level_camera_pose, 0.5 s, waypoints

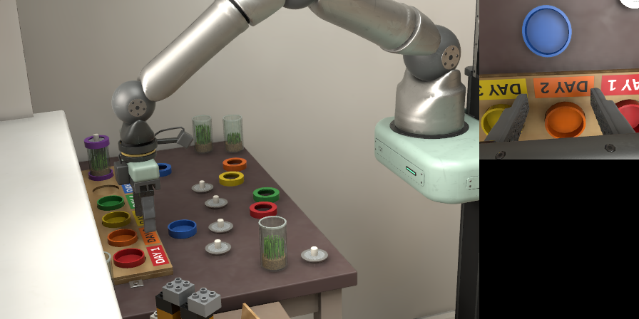R -208 609 1319, 0 100 0, 33 0 -95, 69. Camera 659, -2 36 93, 100 5 0
R448652580500600500533500405069

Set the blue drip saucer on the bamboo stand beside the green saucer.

R464654587500600500539500408069
